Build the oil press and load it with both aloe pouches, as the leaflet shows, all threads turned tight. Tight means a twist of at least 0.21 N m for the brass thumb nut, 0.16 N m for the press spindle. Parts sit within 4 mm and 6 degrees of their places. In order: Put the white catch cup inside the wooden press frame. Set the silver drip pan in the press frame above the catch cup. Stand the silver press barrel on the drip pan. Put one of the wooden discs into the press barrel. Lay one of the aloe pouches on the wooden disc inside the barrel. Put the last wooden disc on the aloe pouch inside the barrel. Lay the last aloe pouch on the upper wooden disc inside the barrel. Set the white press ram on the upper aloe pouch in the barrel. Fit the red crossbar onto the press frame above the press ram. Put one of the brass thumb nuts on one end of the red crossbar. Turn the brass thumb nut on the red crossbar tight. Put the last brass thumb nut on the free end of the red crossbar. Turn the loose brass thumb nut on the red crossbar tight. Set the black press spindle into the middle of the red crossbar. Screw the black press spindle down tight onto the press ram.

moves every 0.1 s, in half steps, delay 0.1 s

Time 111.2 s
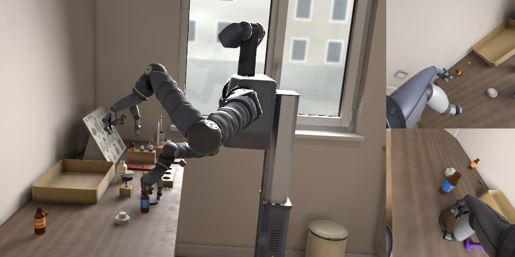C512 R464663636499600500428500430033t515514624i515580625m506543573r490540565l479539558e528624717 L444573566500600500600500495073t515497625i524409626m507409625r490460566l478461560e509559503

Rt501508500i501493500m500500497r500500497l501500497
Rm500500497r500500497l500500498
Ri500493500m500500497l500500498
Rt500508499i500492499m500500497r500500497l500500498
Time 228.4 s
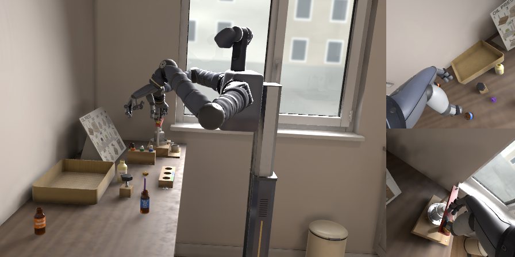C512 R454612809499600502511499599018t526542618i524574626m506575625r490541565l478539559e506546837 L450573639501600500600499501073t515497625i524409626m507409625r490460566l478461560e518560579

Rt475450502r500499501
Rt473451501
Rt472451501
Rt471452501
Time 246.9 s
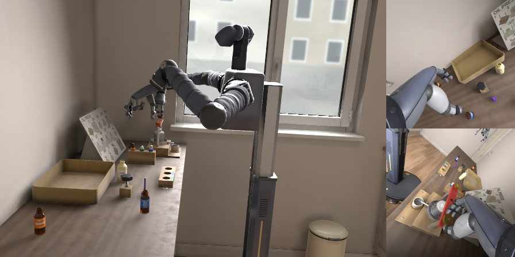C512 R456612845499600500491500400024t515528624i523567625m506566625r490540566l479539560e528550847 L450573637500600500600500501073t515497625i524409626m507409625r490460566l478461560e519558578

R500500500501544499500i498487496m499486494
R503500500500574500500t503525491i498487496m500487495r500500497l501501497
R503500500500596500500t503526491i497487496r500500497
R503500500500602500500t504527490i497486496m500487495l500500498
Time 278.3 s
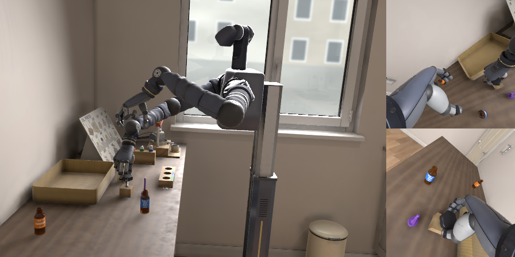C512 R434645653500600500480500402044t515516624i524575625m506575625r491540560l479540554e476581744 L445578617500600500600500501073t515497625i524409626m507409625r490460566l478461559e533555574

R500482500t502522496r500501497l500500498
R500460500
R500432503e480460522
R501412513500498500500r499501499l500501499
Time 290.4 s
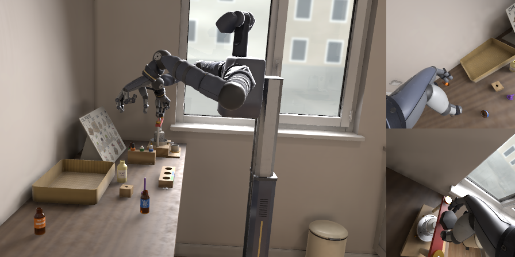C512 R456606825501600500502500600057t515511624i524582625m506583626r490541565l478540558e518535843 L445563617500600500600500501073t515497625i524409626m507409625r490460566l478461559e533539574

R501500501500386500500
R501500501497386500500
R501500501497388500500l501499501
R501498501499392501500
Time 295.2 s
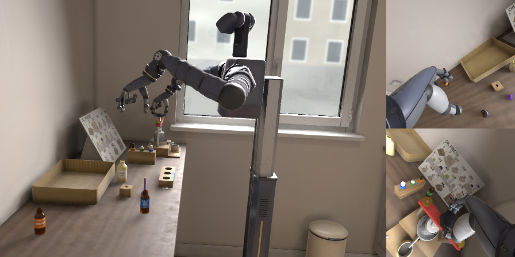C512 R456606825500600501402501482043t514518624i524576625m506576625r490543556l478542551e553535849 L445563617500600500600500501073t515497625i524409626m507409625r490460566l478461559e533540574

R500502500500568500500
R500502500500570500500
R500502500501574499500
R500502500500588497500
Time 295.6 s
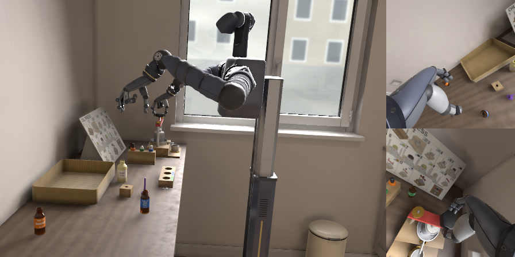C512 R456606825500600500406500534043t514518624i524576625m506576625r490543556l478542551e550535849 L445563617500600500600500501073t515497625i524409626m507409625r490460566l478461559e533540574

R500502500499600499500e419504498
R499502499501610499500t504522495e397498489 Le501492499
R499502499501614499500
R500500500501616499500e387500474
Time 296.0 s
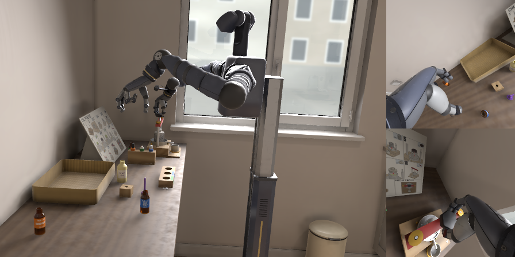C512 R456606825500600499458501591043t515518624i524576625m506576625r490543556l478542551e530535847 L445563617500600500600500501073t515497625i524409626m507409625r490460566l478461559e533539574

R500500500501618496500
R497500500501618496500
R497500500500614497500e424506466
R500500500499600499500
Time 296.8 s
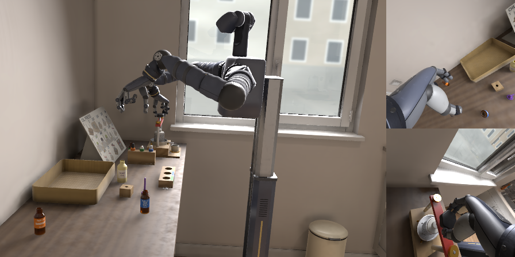C512 R456606825500600500574500567046t515516624i524577625m506577625r490543556l478542551e507538838 L445563617500600500600500501073t515497625i524409626m507409625r490460566l478461559e533540574

Rt500497500i500503500m500503500
Rt500497500i500504500m500504500
Rt500495500i500504500m500504500r500498503l500499503
Rt501497500m500503500r500498506
R500500500500496500500i499501500r500500505l501497504
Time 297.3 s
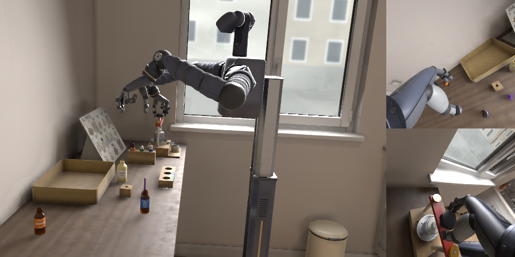C512 R456606825500600500574500567056t515511624i524582625m506582625r490541559l478541554e507538838 L445563617500600500600500501073t515497625i524409626m507409625r490460566l478461559e533540574

R500500500500472500500r500500503l501499504
R500500500500442500500r500500502l500499504
R501500501500414500500r500500502e538486521
R501500501500396500500r500500502l500500502
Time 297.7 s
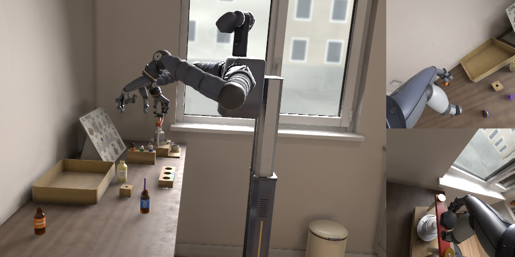C512 R456606825500600500541500591057t515511624i523582625m506582625r490541563l478539558e511536840 L445563617500600500600500501073t515497625i524409626m507409625r490460566l478461559e533540574

R501500501500390500500r500500502
R501500501500388500500
R501500501500388500500r500499501
R503502500500388500500r500499501
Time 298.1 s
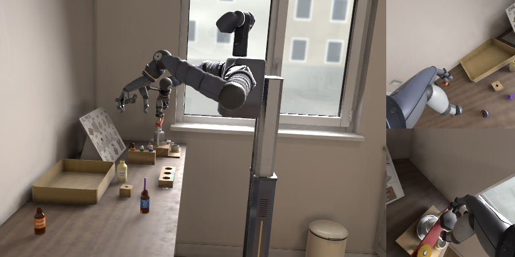C512 R456606825501600500459500591057t515511624i523582625m506583625r490541565l478539559e529536847 L445563617500600500600500501073t515497625i524409626m507409625r490460566l478461559e533540574

R503502500499388501500
R501500501499392501500
R500498503499406501500
R497498503499420501500e550500499
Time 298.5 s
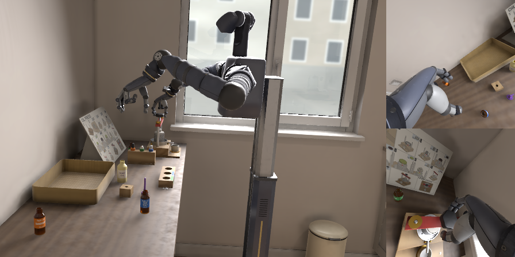C512 R456607825501600501406501535057t515511624i523582625m506583625r490540566l478539559e549535849 L445563617500600500600500501073t515497625i524409626m507409625r490460566l478461559e533540574

R499500501499428501500
R499500501499432501500
R500500503500436500500
R500500503500436500500
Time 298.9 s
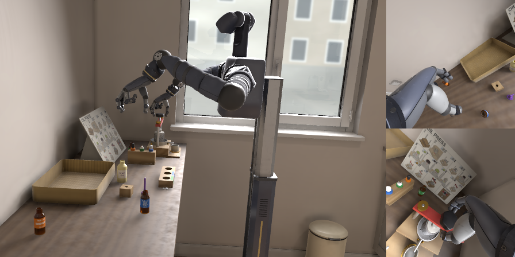C512 R456607825501600501401501484057t515511624i523582625m506583625r490540566l478539559e553535849 L445563617500600500600500501073t515497625i524409626m507409625r490460566l478461559e533540574

R499500501500436500500
R497498500500434500500
R499500499500430500500
R500500497499426501500
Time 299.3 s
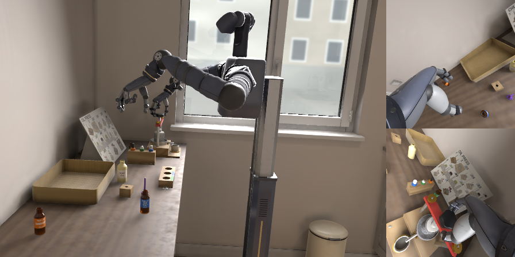C512 R456607825500600501421501438057t515511624i523582625m506583625r490540566l478539559e548535849 L445563617500600500600500501073t515497625i524409626m507409625r490460566l478461559e533540574

R500500497499416501500
R500500500500402500500e418498491 Le499500499
R499500499500392500500
R497498500500388500500
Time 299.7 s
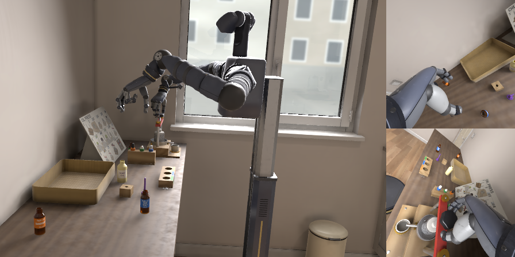C512 R456606825499600500481500402057t515511624i523582625m506583625r490540566l478539559e532535848 L445563617500600500600500501073t515497625i524409626m507409625r490460566l478461559e533540574

R500502497501386499500e396500471
R500500497501386499500
R500498500500386500500
R503502500501386499500t500502500i500498500m500498500e428496464
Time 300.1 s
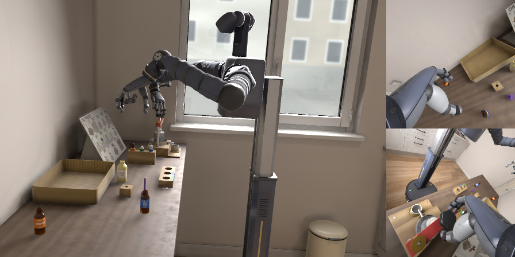C512 R456606825499600499561500421057t515511624i523582625m506583625r490540566l478539559e512536841 L445563617500600500600500501073t515497625i524409626m507409625r490460566l478461559e533540574

R501502501503398500500t500506500i500495500m500495500
R501500501503414500500
R501500501501446499500t500505500i500495500m500495500
R501500501501478499500t500499500i500495500m500495500
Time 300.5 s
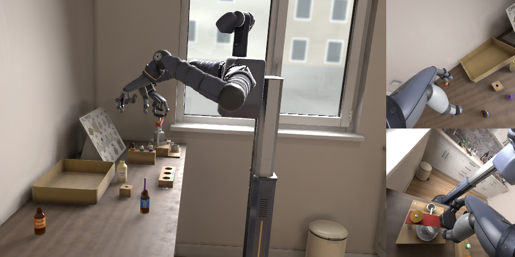C512 R456606825500600499596500471048t516516624i523578625m506578625r490540566l478539559e504535836 L445563617500600500600500501073t515497625i524409626m507409625r490460566l478461559e533541574

R501502501t500501500i500499500m500499500
Rt500510499i500497500m500497499r500500499l501500499
Rt501519497i499493499m500494498r500500497l501500497
R499502501500522500500t501522496i499490499m500491498
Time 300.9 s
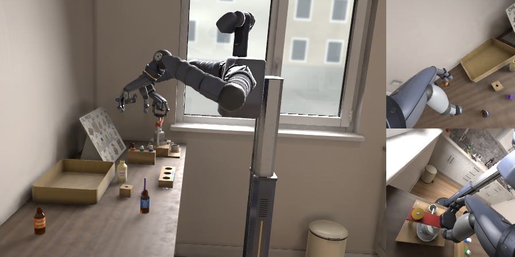C512 R456606825500600499596500474045t515517624i524577625m506577625r490540564l479539558e504535836 L445563617500600500600500501073t515497625i524409626m507409625r490460566l478461559e533541574

R500500500500554500500m500490497r500500497l501500497e515498510
R501500501501582501500t501521496i499488498m500488497r500500497
R501502501501602501500l500500498
R500502500499612501500r500500497l500500498
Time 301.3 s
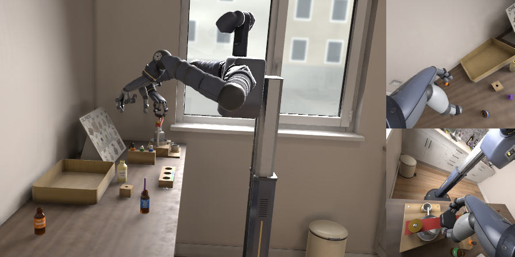C512 R456606825500600501567501426044t515518624i524576625m506576625r491540561l479539555e510535840 L445563617500600500600500501073t515497625i524409626m507409625r490460566l478461559e533540574

R500502500499614501500e583496539
R500502500500614500500t503522495r500501497l500501498
R500502500500612500500
R501502501499612501500
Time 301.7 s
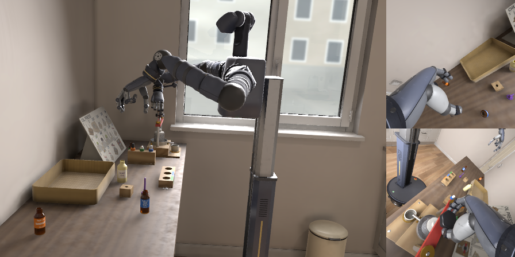C512 R456607825500600501488501401044t515517624i524576625m506576625r491541558l479540552e529535847 L445563617500600500600500501073t515497625i524409626m507409625r490460566l478461559e533540574

R501502501500610503500r499501499l500501499
R500502500501598501500
R500500500500584500500
R500502500500574500500r500501499l500501499
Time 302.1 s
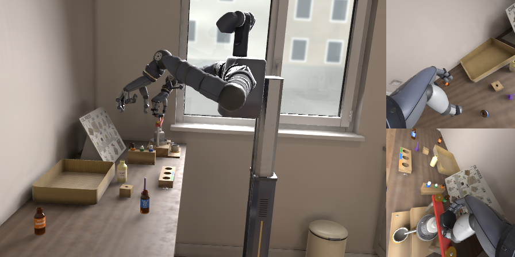C512 R456606825500600501424501435044t516517624i524576625m506576625r490541557l478541552e547535849 L445563617500600500600500501073t515497625i524409626m507409625r490460566l478461559e533540574

R500502500500570500500
R501502499500566500500
R501502499500564500500
R500502500500564500500e509504497
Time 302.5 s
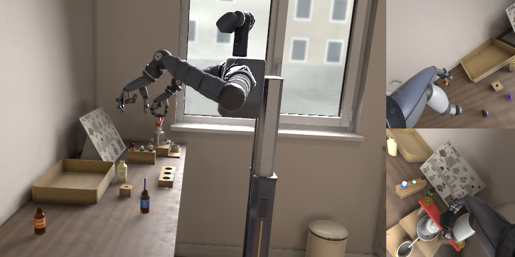C512 R456607825500600501402500480044t515517624i524576625m506576625r490542556l478542551e553534849 L445563617500600500600500501073t515497625i524409626m507409625r490460566l478461559e533540574

R500502500500566500500 Le500492500
R500502500501570499500
R500502500501572499500
R500502500500582500500
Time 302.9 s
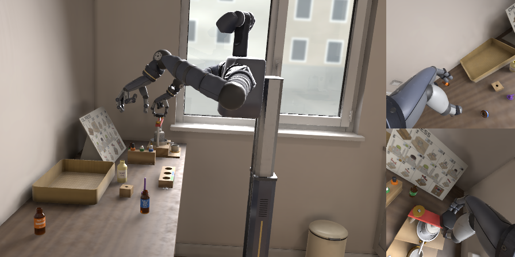C512 R456607825500600500405500530044t515517624i524576625m506576625r490542556l478542551e550535849 L445563617500600500600500501073t515497625i524409626m507409625r490460566l478461559e533539574

R500502500499596499500
R500502500500608497500e402502492
R500502500501614499500 Le500502500
R500502500501614499500e386500475
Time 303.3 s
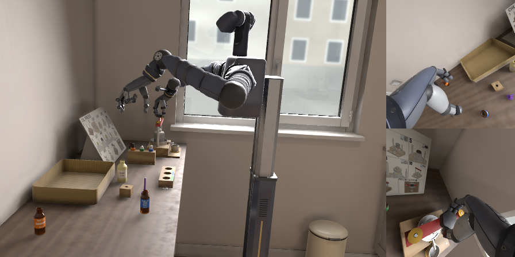C512 R456607825499600499453500588044t515517624i524576625m506576625r490542556l478542551e532536848 L445563617500600500600500501073t515497625i524409626m507409625r490460566l478461559e533539573

R500500500500614497500
R499500501501616496500
R500500500500616497500e417506464
R500500500500606497500
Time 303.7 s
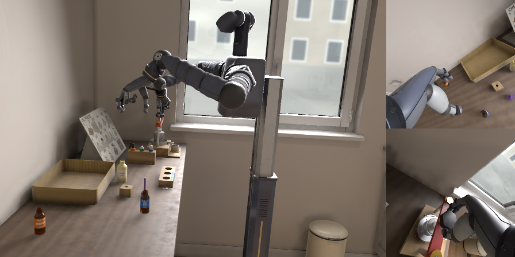C512 R456607825499600500536501593044t515517624i524576625m506576625r490542556l478542551e513537841 L445563617500600500600500501073t515497625i524409626m507409625r490460566l478461559e533539574

R500500500500590497500
R500500500499562499500t502512498i499495499m500495499
R500500500499528499500t501500500i500500501m500499500
Rt500498500i500501500m500501500
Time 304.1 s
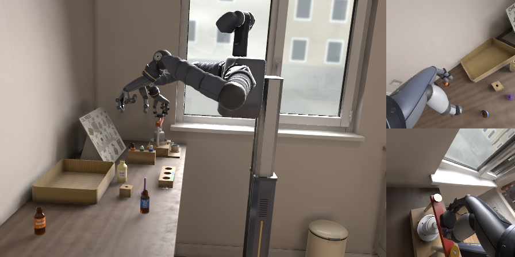C512 R456607825499600500574500567045t515516624i524577625m506576625r490542556l478542551e507538838 L445563617500600500600500501073t515497625i524409626m507409625r490460566l478461559e533539574

Rt500498500i500503500m500503500
R500500500499500499500t500497500i500504500m500504500
Rt501495500i500505500m500505500r500499502l500499501
Rt501496500r500497503l501497503
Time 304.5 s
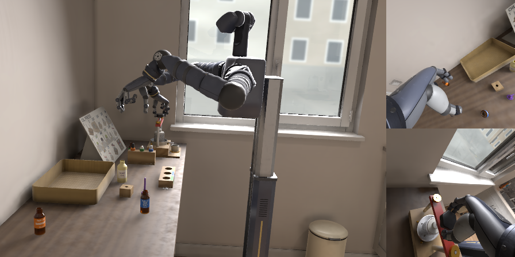C512 R456607825500600500574500567054t515512624i524581626m506581625r490542556l478542551e507538838 L445563617500600500600500501073t515497625i524409626m507409625r490460566l478461559e533539574

Rt500498500r500499506l500499504
R501500499500484500500r500500504l500499503
R500500500500454500500t500501500r500500503l500501504
R500500500500424500500t500501500r500500502l501499504e527488516
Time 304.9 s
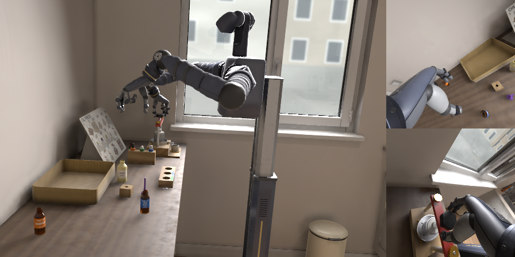C512 R456607825500600500563500578057t515510624i524583625m506582625r490540562l478540556e508538838 L445563617500600500600500501073t515497625i524409626m507409625r490460566l478461559e533539574

R501500501500402500500r500500502l501499504
R501500501499392501500r500500502
R503500500499388501500r500500502
R503500500500388500500r500500502
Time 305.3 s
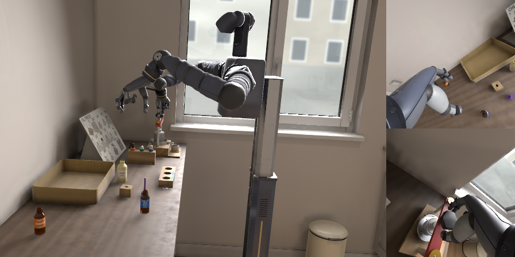C512 R456607825500600499489501599057t515511624i524583625m506582625r490540565l479539559e522536845 L445563617500600500600500501073t515497625i524409626m507409625r490460566l478461559e533540574

R501500501500388500500
R500500500500388500500
R500500500499390501500
R500498500499400501500
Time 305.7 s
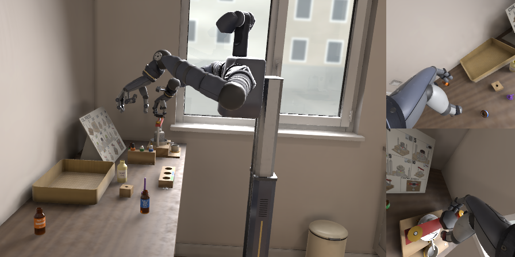C512 R456607824502600500418501558057t515511624i524583625m506582625r490540566l479539560e543535849 L445563617500600500600500501073t515497625i524409626m507409625r490460566l478461559e533540574

R500498503500414503500
R500500503499426501500
R497502503497432500500e524502499
R497500503497434500500
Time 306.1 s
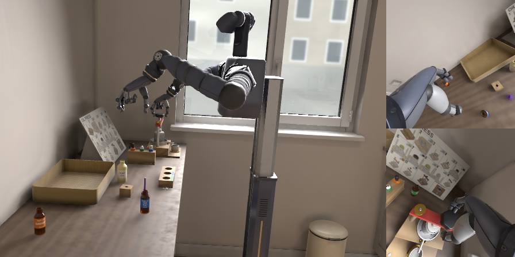C512 R456607825501600501400501502057t515511624i524583625m506582625r490540566l479539560e553535849 L445563617500600500600500501073t515497625i524409626m507409625r490460566l478461559e533540574

R500498503499436501500
R500500503501436501500
R500500500500434500500
R499500499500432500500
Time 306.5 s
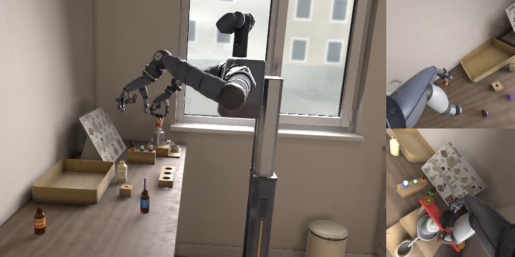C512 R456607825501600501411501455057t515511624i524583625m506582625r490540566l479539560e551535849 L445563617500600500600500501073t515497625i524409626m507409625r490460566l478461559e533540574

R497498497499430501500
R499500499500422500500
R500500500500406500500e426498497
R499500499500394500500
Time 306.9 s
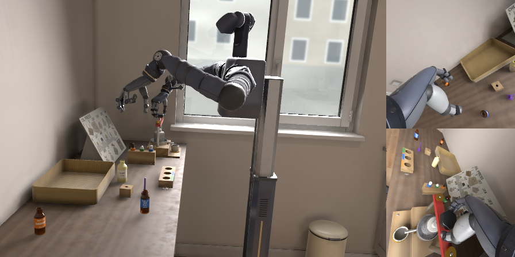C512 R456607825500600501452501412057t515511624i524583625m506582625r490540566l479539560e540536849 L445563617500600500600500501073t515497625i524409626m507409625r490460566l478461559e533540574

R499500499500390500500e398498482
R501502499500388500500
R499498499500386500500e400498467
R501502499501386499500 Le496504501
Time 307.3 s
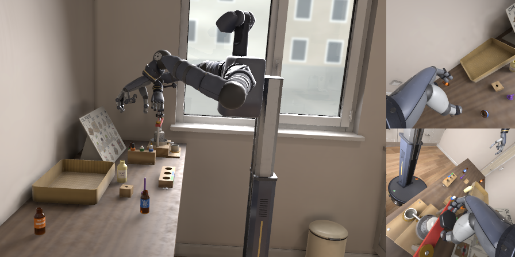C512 R456607825499600499534500406057t515511624i524583625m506582625r490540566l479539560e518536843 L445563617500600500600500501073t515497625i524409626m507409625r490460566l478461559e533539573

R500500500503386500500e422494464
R501500501501392499500t500505500i500495500m500495500
R501498501501408499500
R503502500503432500500t500505500i500495500m500495500
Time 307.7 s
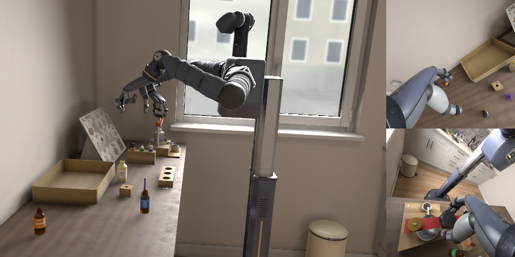C512 R456607824500600499590500457050t515514624i524579625m506579625r490540566l479539560e505535837 L445563617500600500600500501073t515497625i524409626m507409625r490460566l478461559e533540574

R501502501503466500500t500504500i500495500m500495500
R501500501501490499500t500499500i500495500m500495500
Rt500505499i499497499m500498499
Rt501515498i499494499m500495498r500500497l500500498
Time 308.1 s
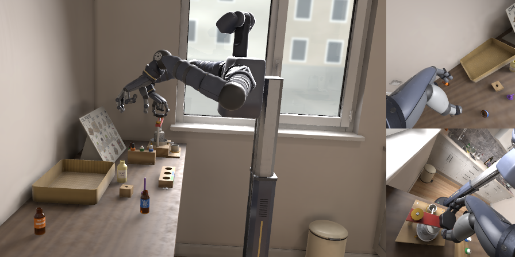C512 R456607824500600500596500472047t515514624i524576625m506576625r490540566l479539560e504535836 L445563617500600500600500501073t515497625i524409626m507409625r490460566l478461559e533540574

R499502501500512500500t502523496i499491498m500492497l501500497
R499500501500540500500m500491498r500500497
R501500501501570501500t502522496i499488498m500489497r500500497l501501497e521500516
R501502501501594501500r500500497
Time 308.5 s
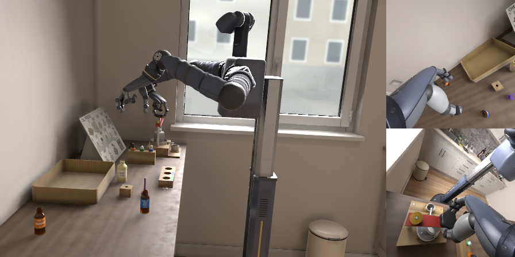C512 R456607824500600500584500446044t514517624i524576625m506576625r490540562l479539556e506535838 L445563617500600500600500501073t515497625i524409626m507409625r490460566l478461559e533539574

R501502501499608501500r500500497l500500498
R501500501499614501500r500500497l500500498
R501500501500614500500
R501502501500614500500t503522496r500501498l500501498
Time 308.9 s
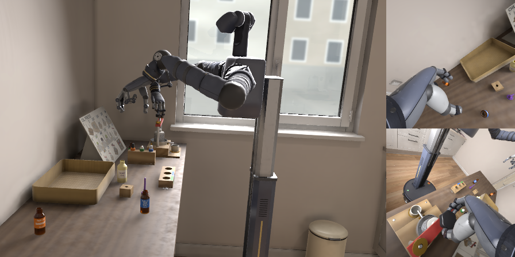C512 R456607825500600501517501401044t514517624i524576625m506576625r491540559l479540553e522536845 L445563617500600500600500501073t515497625i524409626m507409625r490460566l478461559e533539573

R503502500499612501500
R503500500499610501500
R503500500500604500500t504522495r499501499l500501499
R503500500501590501500
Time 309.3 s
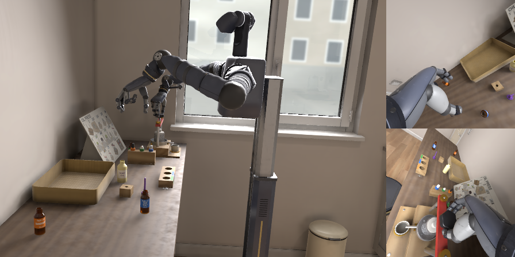C512 R456607825501600500439501421044t514517624i524576625m506576625r490541557l479541552e543535849 L445563617500600500600500501073t515497625i524409626m507409625r490460566l478461559e533539573

R503502500501578501500
R503502500500572500500r500501499l500501499e544504499 Le501500501
R503502500500566500500
R503502497501564501500
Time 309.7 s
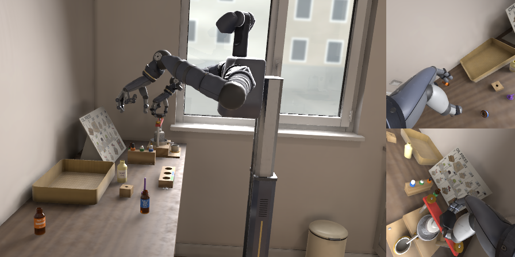C512 R456607825501600500406501465044t515517624i524576625m506576625r490542556l478542551e552535849 L445563617500600500600500501073t515497625i524409626m507409625r490460566l478461559e533539573

R503502497501562501500
R503502497500564500500
R501502499500568500500
R501500499501570499500
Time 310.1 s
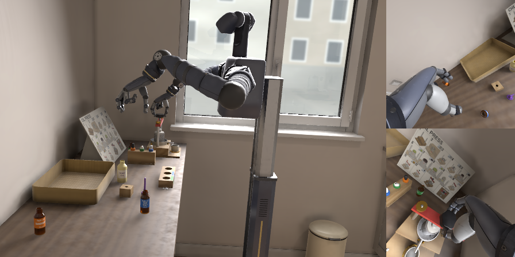C512 R456607825500600500401500513044t515517624i524576625m506576625r490542556l478542551e553535849 L445563617500600500600500501073t515497625i524409626m507409625r490460566l478461559e533539573

R501500499501574499500
R500502497501590499500
R500502497503604500500e411502495
R500500497503610500500e394498487 Le497504500
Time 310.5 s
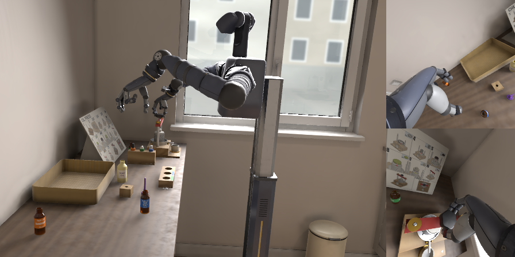C512 R456607825500600499430501571044t515517624i524576625m506576625r490542556l478542551e540536849 L445563617500600500600500501073t515497625i524409626m507409625r490460566l478461559e533539573

R499500499501612499500
R499500499501612499500
R499500499501614499500e398502465
R500500500500614497500
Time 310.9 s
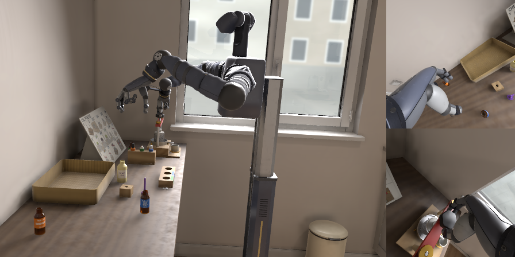C512 R456607825499600499507501600044t515517624i524576625m506575625r490542556l478542551e518536843 L445563617500600500600500501073t515497625i524409626m507409625r490460566l478461559e533540574

R500500500500610497500
R500500500501596499500
R500500500501574499500t502516498i499492499m500493499r500501500
R500500500500540500500t501505500i500498500m500498500r500501500
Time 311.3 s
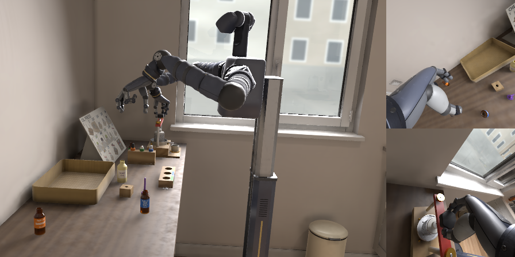C512 R456607824500600500570500571044t515517624i524576625m506575625r490542556l478542551e507539838 L445563617500600500600500501073t515497625i524409626m507409625r490460566l478461559e533540574

Rt500499500i500501500m500501500r500499500
Rt500498500i500502500m500502500r500499500
Rt501497500i500504500m500503500
Rt501496500i500504500m500504500
